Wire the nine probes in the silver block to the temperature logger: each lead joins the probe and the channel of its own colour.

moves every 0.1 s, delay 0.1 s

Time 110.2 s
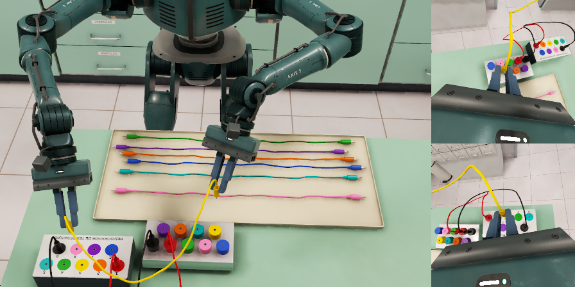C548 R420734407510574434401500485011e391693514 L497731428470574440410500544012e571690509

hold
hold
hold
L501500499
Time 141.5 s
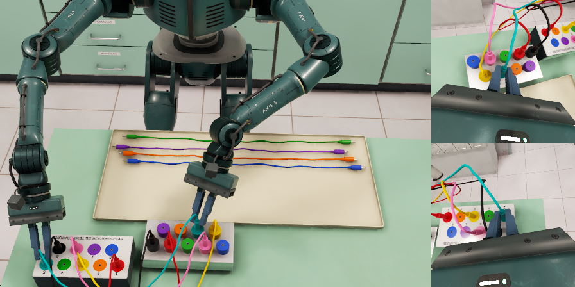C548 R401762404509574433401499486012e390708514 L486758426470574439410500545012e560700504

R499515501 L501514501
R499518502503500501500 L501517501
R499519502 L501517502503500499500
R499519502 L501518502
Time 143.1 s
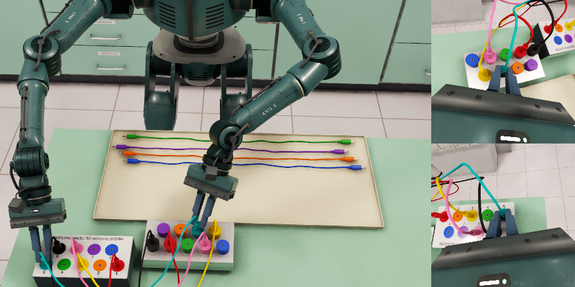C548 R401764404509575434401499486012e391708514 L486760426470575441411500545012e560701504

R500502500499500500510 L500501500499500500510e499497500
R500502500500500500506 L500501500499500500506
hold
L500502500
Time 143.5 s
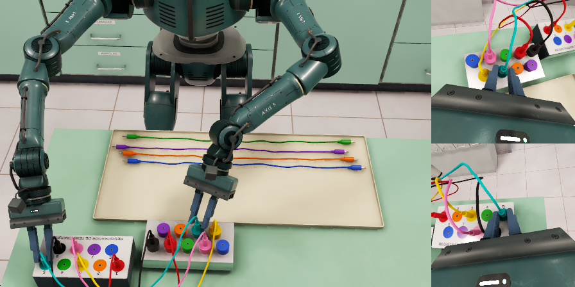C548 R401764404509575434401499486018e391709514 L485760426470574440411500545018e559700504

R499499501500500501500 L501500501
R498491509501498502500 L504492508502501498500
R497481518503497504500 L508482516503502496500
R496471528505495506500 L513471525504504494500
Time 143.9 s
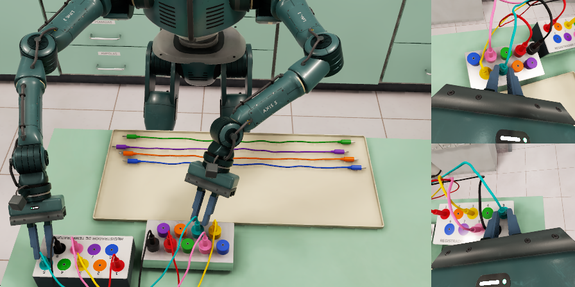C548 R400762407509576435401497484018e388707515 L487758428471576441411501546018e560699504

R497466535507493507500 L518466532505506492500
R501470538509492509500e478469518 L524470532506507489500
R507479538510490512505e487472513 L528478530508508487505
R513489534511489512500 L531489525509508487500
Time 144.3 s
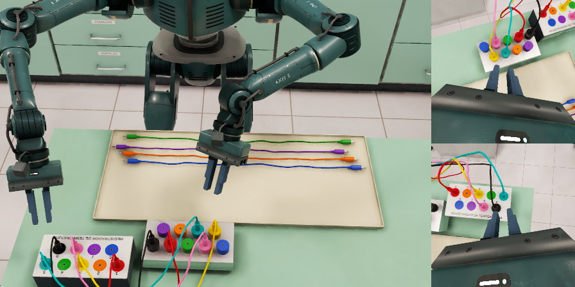C548 R400749422505583444405487473018e377694522 L495745441477583450416510554018e570689509

R516496530512490512500 L532497521509508486500
R518501527512490513500 L533501518509509486500
R519503526511489512500 L533502517509509486500e509491508
R519504527511489512500 L533504517509508486500
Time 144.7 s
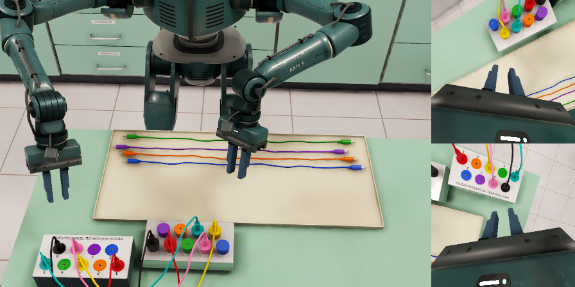C548 R407747435496591459414476456023e377687524 L510743450490592463427518566023e576684513

R518503526512489512500e513488494 L533503516509508486500
R518504525512490512500 L534504516509509486500
R519505525511490512500 L534505516508509486500
R518507526511489512500 L533507516508508486500
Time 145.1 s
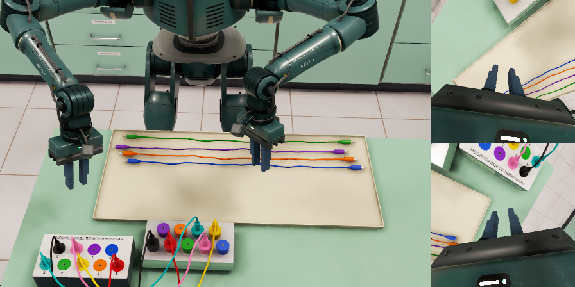C548 R416749446484595473427471438023e382683521 L524745457506597476441523577023e580681516

R517507526511490512500 L533508516509508486500
R518508525511490512500 L533508515509508486500e505496505
R518509525511490512500 L533509515508508486500
R518510525511490512500 L533511516508508487500
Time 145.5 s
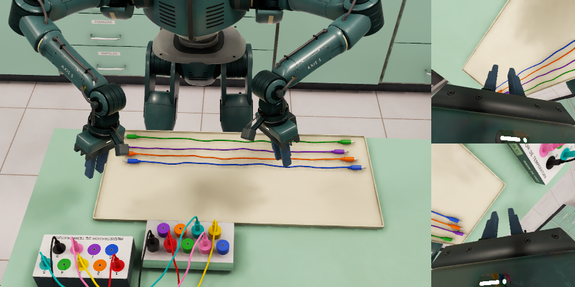C548 R423752457470594485444470423023e389681518 L539749464524596486456523587023e583681518

R518511525511489512500e524498490 L533513516508509487500
R518513525511489512500e526500490 L533514515508509486500
R517513524511490512500e526504490 L533515515508508486500
R517515524511490512500e527507490 L533516515509508486500
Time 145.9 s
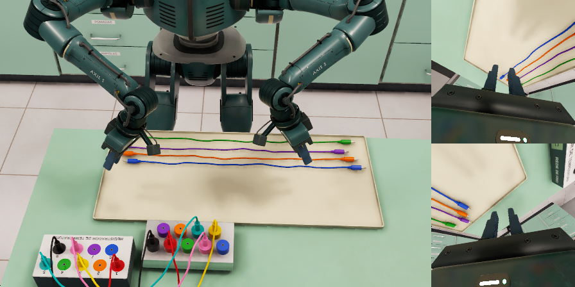C548 R431757468454589495463475411023e399681513 L554755471542590493473520594023e586682520

R518515524511490512500e530508490 L533517515509508486500
R518516524511490512500 L533517515508509487500e508513503
R518516524511490512500 L533517515508509487500e510517504
R518515524511490512500 L533517515508508486500e507513503
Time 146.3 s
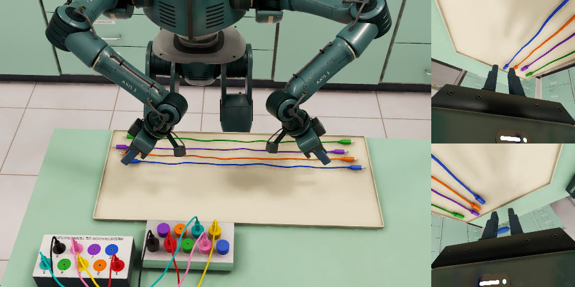C548 R439764479439579500481486403023e412685509 L568762478559581497489511599023e588685522

R517514523510490511500 L531516514508508487500e505512502
R514512519509492509500 L526514511506507489500e508515504
R511509514507494507500 L519510509505505492500
R506505507 L510505505503503495500
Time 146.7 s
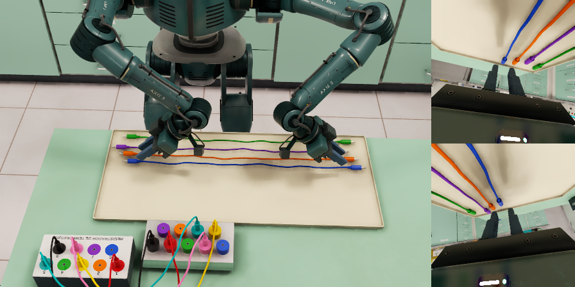C548 R446769488427568502495498400023e426691507 L581769483573569498501502600023e592691523

R501502502501499501500
hold
hold
R495503499500500500496 L505503499500500500496
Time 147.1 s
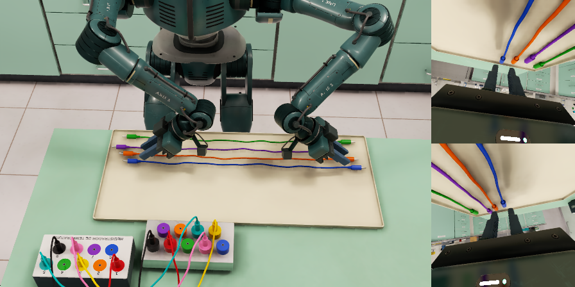C548 R447770489426567502497500400023e428692507 L583769484575567498503500600023e592693523

R490506499 L511507498e506508505
R485510499500501500500 L515510498500501501500e510513509
R484511499 L516512499e510510509
R488511499 L512512499e505508505
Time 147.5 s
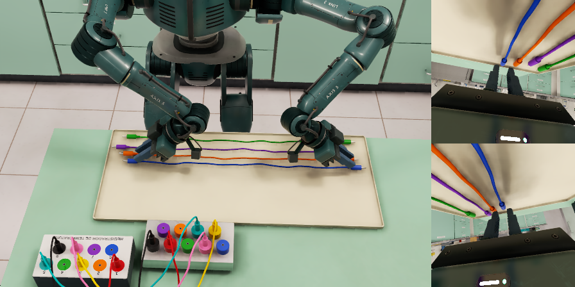C548 R442774489426567503497500400019e426694507 L588773483574567497504500600019e595695525

R494511499 L506511499e503510502
R498510500 L502510500e502511502
R500508500 L501508500e501508500
L500505500
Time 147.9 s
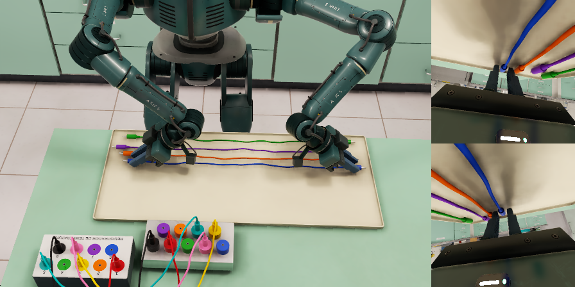C548 R439778488425567503497500400019e424696506 L590778483574567497504500600019e596699527

hold
R500502500500500499500
R500502500500500499481 L500502500500500500481
hold
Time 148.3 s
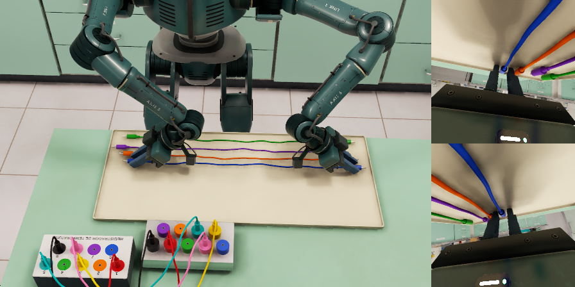C548 R439778488426567503496500400019e424696506 L590778483574567497504500600019e597701527

hold
hold
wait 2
R504491500499500497500 L497490501500500503500
R506478500498500494500 L493478501499500506500
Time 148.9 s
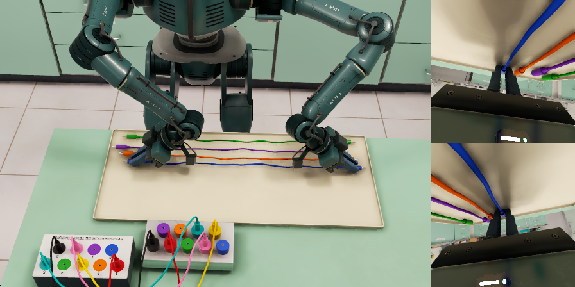C548 R439778488426567502496500400012e424696506 L590778483574567497504500600012e596701527

R507464497497501491500 L488464498497499510500
R507457494496502487500 L484458495496499513500
R504458489494502485500e471467511 L482459491495498515500
R501463486493503484500 L481464487495497516500e505486510
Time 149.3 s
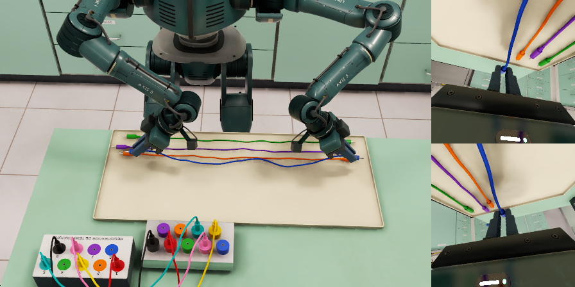C548 R442765487436577500495496400012e416686508 L585764482564577494503505600012e601695533

R500466484494503484500 L480467485495497517500
R499467483494503484500 L479467485494496517500
R498468483493504484500 L479468485494496517500
R498468482493504484500 L479469484494496517500
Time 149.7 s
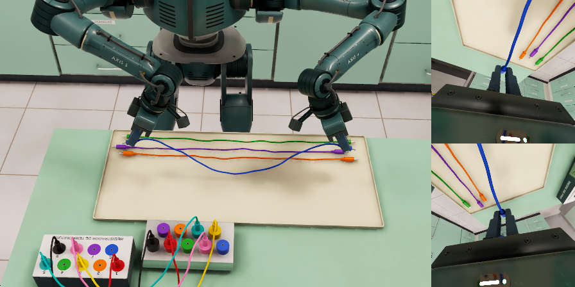C548 R443749480456590494489488401012e403676514 L577748476543590490496513599012e603690537

R497469480493504484500 L478470482495496517500
R496471479493504484500e476494514 L478471480495496516500
R494474477493505484500e479496513 L476474479494495516500
R493475475493506484500 L475476477494494516500
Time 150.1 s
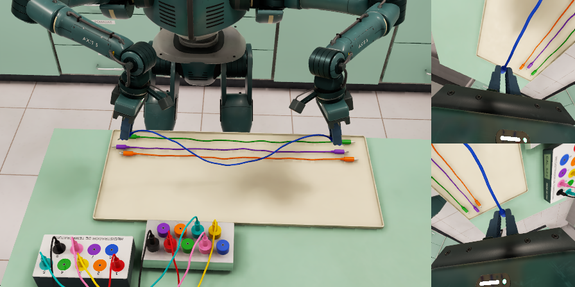C548 R441735472479597486478481404012e391673520 L567735468520597484486519597012e602687536

R491478472493507484500 L474479475494493516500e491493490
R490481471494508485500 L473482472494492515500e489493488
R487485470494508486500 L473484470494491515500e487496485
R486487467493509486500 L472486468494491515500e486498484
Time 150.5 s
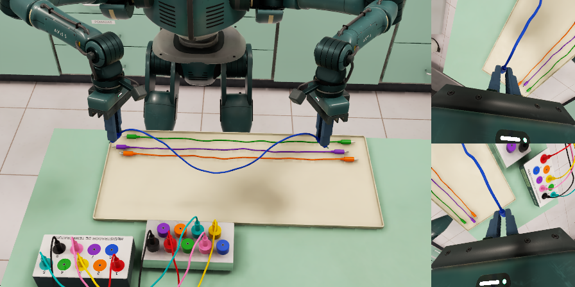C548 R437725460500597477464479409012e383674524 L556725458499597477471522593012e598685532

R484489465494510486500 L471489467494490514500e484499482
R483491464494510486500 L470492465495489514500e482500481
R481494463494511487500 L469495463495489514500e480501481
R480495462494511487500 L469496462495489513500
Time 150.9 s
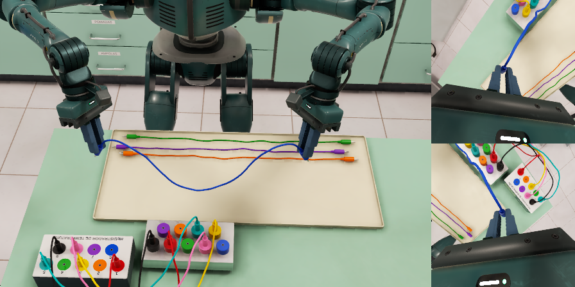C548 R430720445517593467447480418012e380678525 L543720443482593468452520586012e591684524

R480496461494511487500 L469496462495489513500
R481496461495512487500 L469497463495488513500
R484499464495512488500 L469499465495487513500
R490503467495512488500e508510493 L467501468495487512500
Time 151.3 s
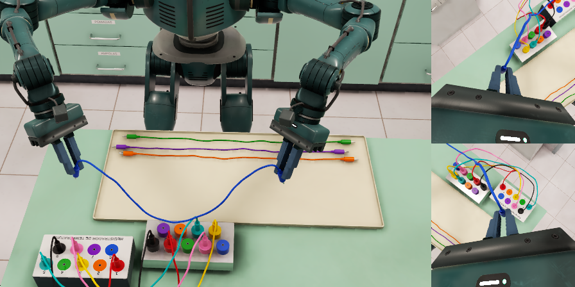C548 R421718428528586456430487430012e381684522 L529718426470585458435514575012e580686515

R501510473495513489500e507509493 L465507475496487511500
R512518479496514490500e505510495 L464513484496486510500
R525524489497514493500 L466520495497486507500
R533528499499513495500 L469523504499487505500e492499497
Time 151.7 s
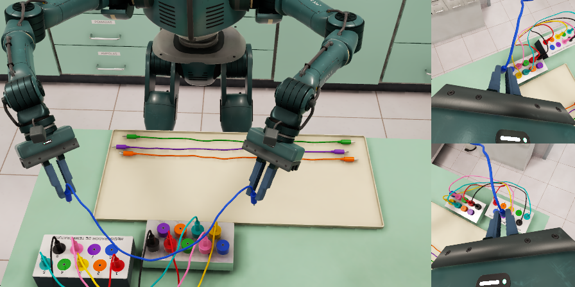C548 R421723416532577445416495446012e385688518 L514721415466577446419505559012e571689509

R532525503500510496500 L474521507500490504500
R524519503500507497500 L482515506500493503500
R513510502 L490508504
R504504501500501500500 L497502502500499500500
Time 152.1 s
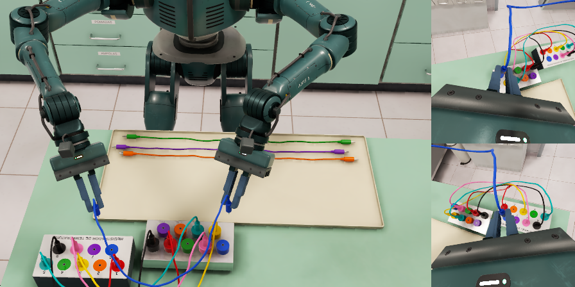C548 R434733416527574439409500459012e387690517 L502730417470574441411500546012e567689508

L500500500
hold
hold
hold
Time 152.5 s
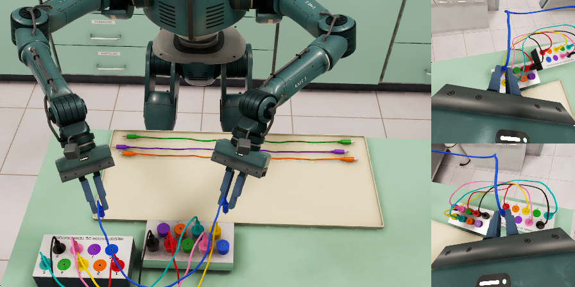C548 R435734416527574439408500460012e387690517 L501730417470574440411500545012e567689507

hold
hold
hold
hold
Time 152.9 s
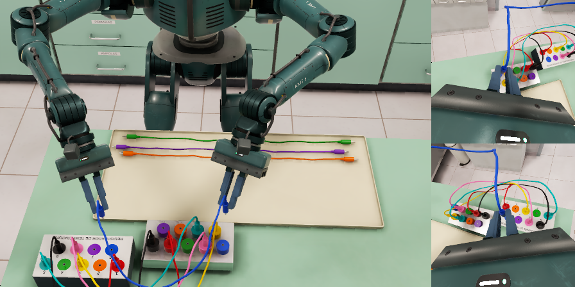C548 R435734416527574439408500460012e387690517 L501730417470574440411500545012e567689507

hold
hold
hold
hold
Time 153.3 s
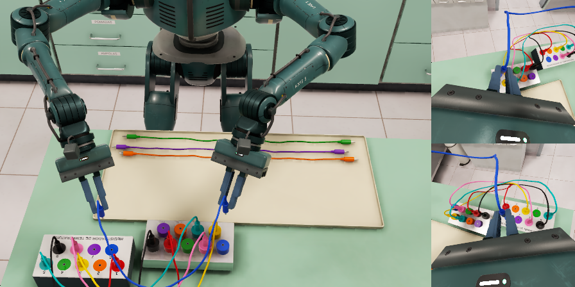C548 R435734416527574439408500460012e387690517 L501730417470574440411500545012e567689507

hold
hold
R500509499 L500510499
R501521498499500501500 L500521498499500501500
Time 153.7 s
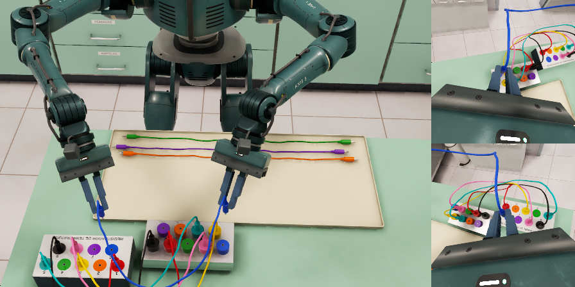C548 R435734416527574439408500460012e387690517 L501730417470574440411500545012e567689507

R502533496 L499532497
R503538495e507515494 L498538496
R502541494500501500500 L497541495
R502539495 L497540495
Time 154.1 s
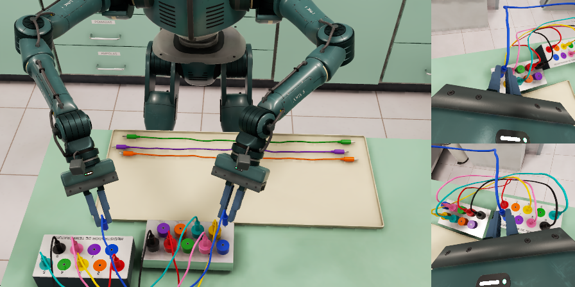C548 R436747414526574438408499460012e389695515 L501743416469574440411500545012e566695506

R501530497 L498530498e494513497
R500517499 L500517500e496504498
R499509501 L500507500e497502498
R500506500 L500505500
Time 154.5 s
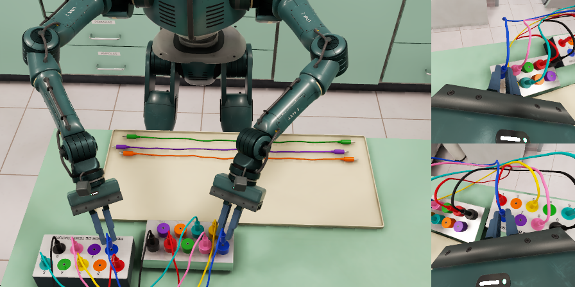C548 R436760413526574438408499461012e391702513 L500756415469574440411500545012e564701505

R500504499 L499505500
R500505500 L500506500
L500506500
hold
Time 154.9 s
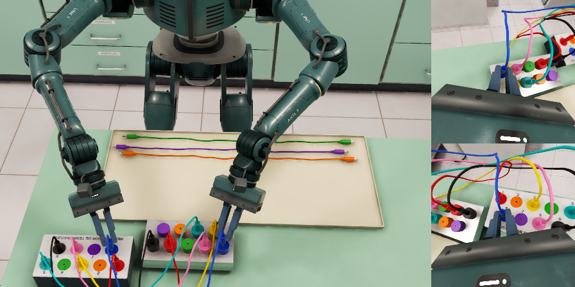C548 R436762413526574438408499461012e392704513 L500758415469573440411499545012e564702505

hold
hold
hold
hold
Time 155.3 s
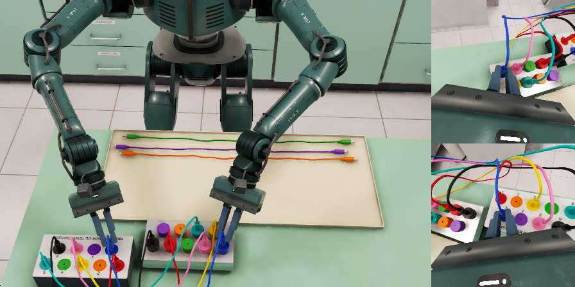C548 R436762413526574438408499461012e392704513 L500758415469573440411499545012e564702505

R499508500501500500500 L500507500
R499513500 L501512500501500499500
R499516501502500501500 L501515500
R499517501 L501517501503499499500
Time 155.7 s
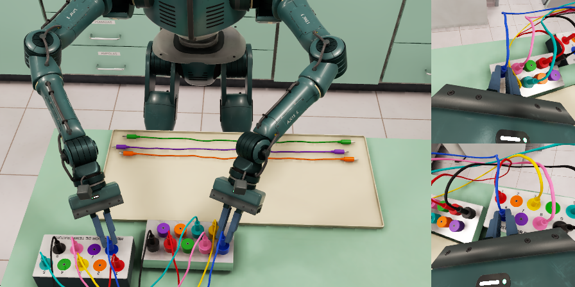C548 R436763413526573438408499461012e392705513 L500759415469573439411500545012e564703505

R499520501503500502500 L501518501
R499519501504500502500 L501518501503500498500
hold
L501517501
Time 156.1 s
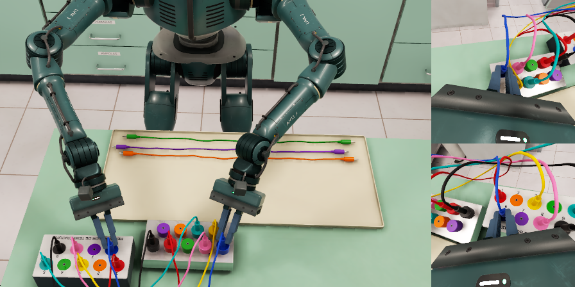C548 R436764413526573437408499461012e392706513 L500760415469573438410500544012e563704505

R499511501503500501500 L501512500
R499506500 L501506500503500499500
R499501500502500501500e501495499 L501501499502500499500
R500498500501500500500e500494500 L500498499
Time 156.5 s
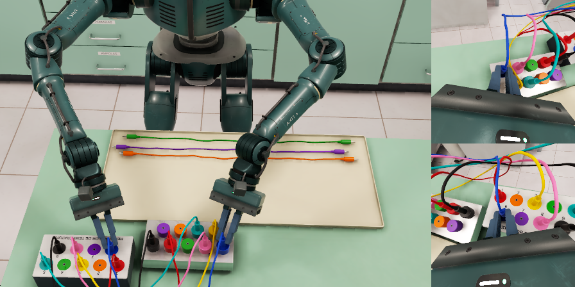C548 R436764413526574438408499460012e392706513 L500760415469573439410500545012e564704505

hold
R500497500 L500497499
L501497499499500500500
hold
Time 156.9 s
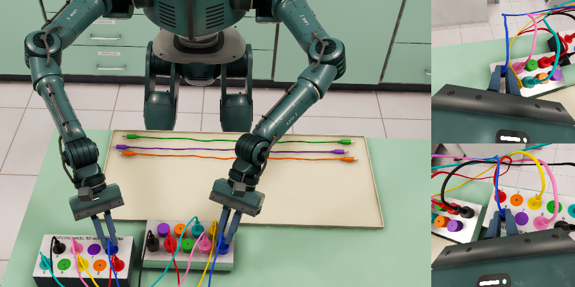C548 R436764413526574438408499460012e392704513 L500760415470575441411500545012e563703505

hold
R500499500 L500499499
R500501500500500500510 L500501499499500501510
R500501500500500500506 L500501499499500501506
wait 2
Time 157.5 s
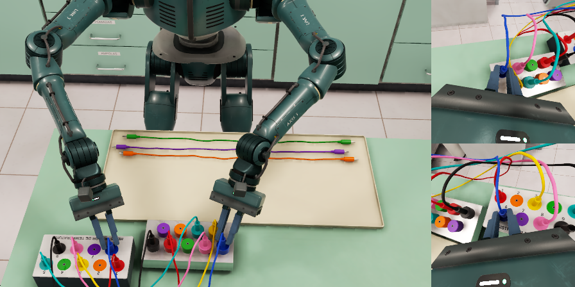C548 R436764413526574438408499460018e393704513 L500760415469574440411499545018e563704505

R499500502 L501500502500500499500
R496493508501499502500 L504492508501501498500
R493483516502497504500 L508482516502502496500
R489472525504496506500 L512472525504504494500e520476509
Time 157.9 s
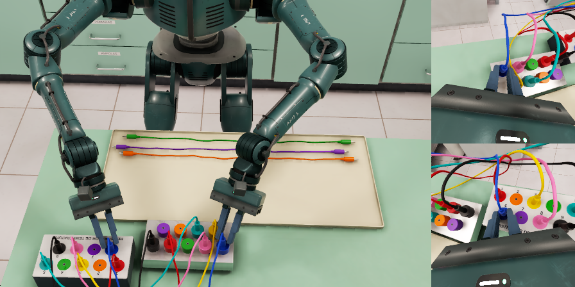C548 R435763414525575439408498460018e391703513 L501759416470575440411500545018e565703505

R488467532505495508500 L516468530505505492500e521471511
R490471535507493510500 L520471532506506490500
R494480535509492512505 L523478532507507488505
R499489532509491513500e497479506 L525488529509508487500
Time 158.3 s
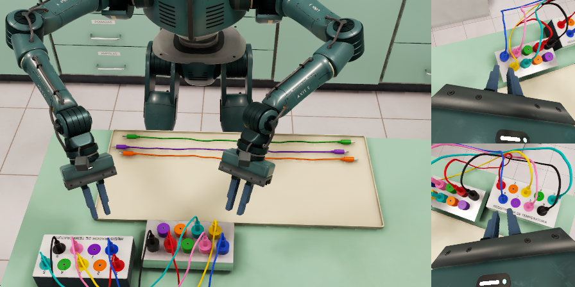C548 R431751427521582446412491453018e382692519 L508747428475581447415508552018e574692510

R502495529509491513500 L526495527509509487500
R503499527509491513500 L526500526509509486500
R505502526509491514500 L526502524509509486500
R506503525509491514500 L526503523509509486500
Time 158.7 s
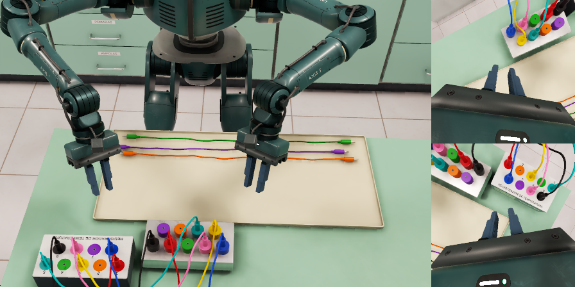C548 R431747440510591460422482440023e381685521 L519743441487591460424517563023e580687515

R506504525509491513500 L527503523509509486500
R506504525509492513500 L526504523509508486500
R505505526509492514500e515489495 L527505523509508486500e505493506
R505506526509491514500e516490495 L527507523509509486500e505493506
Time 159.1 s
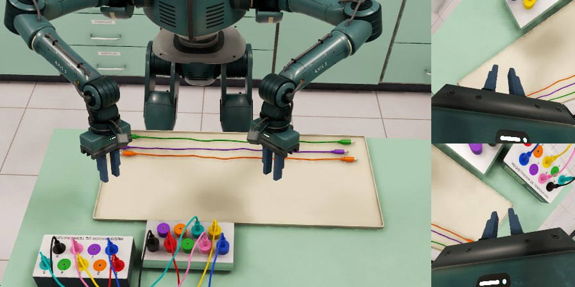C548 R434749451495596473435476428023e386681519 L531745451503596473438523575023e583684517

R505507525509491513500e516493494 L527508523508509486500
R505508525509491513500 L527508523508508486500
R505509525509491514500 L527509523509508486500
R505510525509491514500 L526511522509509486500
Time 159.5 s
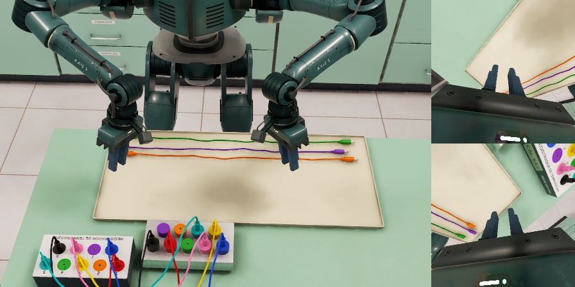C548 R436752462478596484451475417023e393678517 L542748461520597484454524585023e586682520

R505511525509491513500 L526513522508509486500
R505512525509492513500 L527514522508508486500
R505513525509492514500 L527515522509508486500
R505515524509491514500 L527517522509509486500
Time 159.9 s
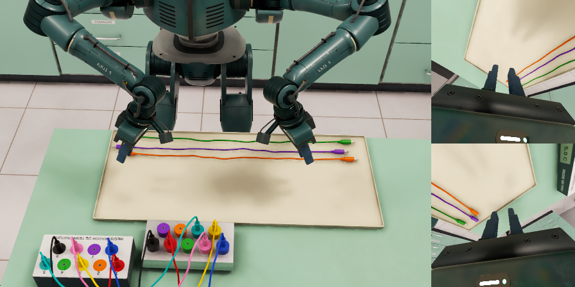C548 R438756473460591492468478408023e401678514 L554754471539592492471521593023e588683522

R505516524509491513500e526505492 L526517522508509486500e503502502
R505515524509491513500 L526517522508508486500e502502501
R505515523509491513500 L526517521508508486500
R506516523509492513500 L526518521509509486500e505514501
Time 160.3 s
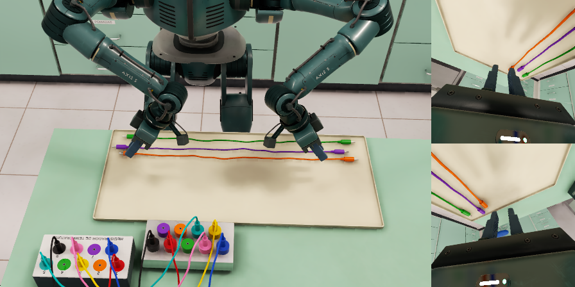C548 R440763484443582497485486402023e412680510 L566761480557582496487513598023e590685523

R505514523509492513500 L525517521509509487500e508517503
R505512519507493511500 L522514517507507489500
R503509514505495508500 L516510513504505492500
R501505507503497504500 L508505507502502495500
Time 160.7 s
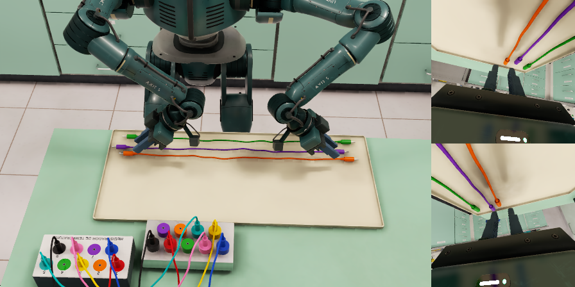C548 R443769494428570499498497400023e424686508 L577768489571570498501502600023e592690524

L502501502
R500500500
hold
R500500500500501500495 L501501500500500500495
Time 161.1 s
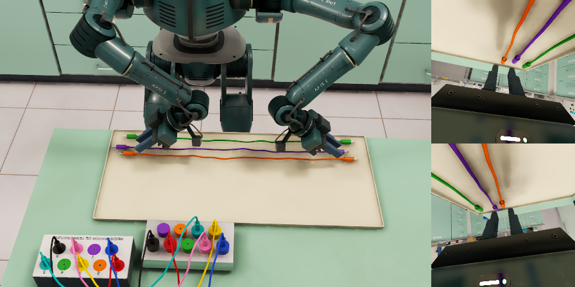C548 R443770495426567499501500400023e426688507 L579770491575567498503500600023e592691523

R495503500 L505503500
R490506500500502500500 L510506500e507507506
R486510499500503500500 L514509499e512512510
R485512499500503500500 L516512499500501501500e513515512
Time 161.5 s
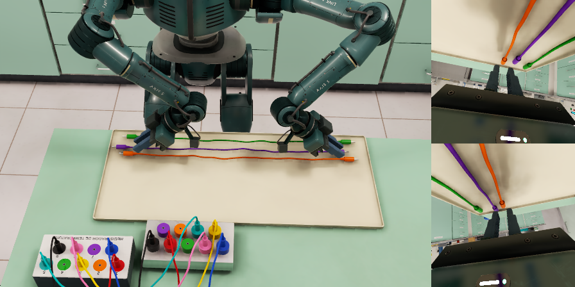C548 R441772496426567500499500400018e424689507 L581771491574567498503500600018e593693525

R489512500 L513512500e508513508
R494511500 L507511500500500500500e503511503
R498510500 L502510499
R499508500 L500508500
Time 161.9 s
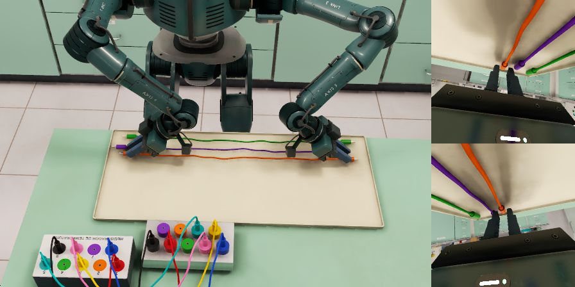C548 R436777495426567502497500400018e422692507 L586776490574567497504500600018e597698528

L500504500
hold
hold
R501502500500500500482 L500502500501500500482
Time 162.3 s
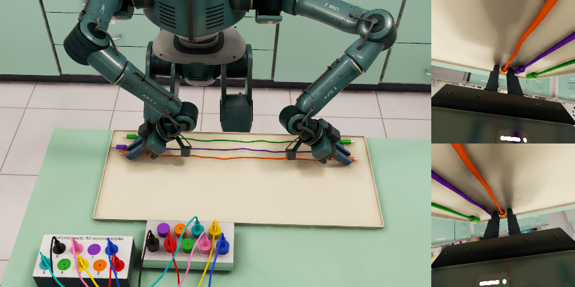C548 R436778495426567502497500400018e422693507 L587778490574567497503500600018e597699528

hold
hold
hold
hold
